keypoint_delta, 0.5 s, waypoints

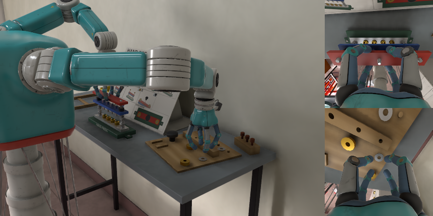R 125 449 956, 0 100 0, 13 0 -99, 37, tips 0 -25 123, 25 0 123, 0 25 123, -25 0 123. L -210 375 1254, 0 100 0, 99 0 -12, 48, tips 0 30 122, 31 0 122, 0 -31 122, -31 0 122. Base. Camera 506, 0 32 95, 100 1 0

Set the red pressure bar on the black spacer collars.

Rt500500500i500500500m500500500r500500500 L500514499486501503515501499t500477490i469501485m499532485r532501485 B500500500
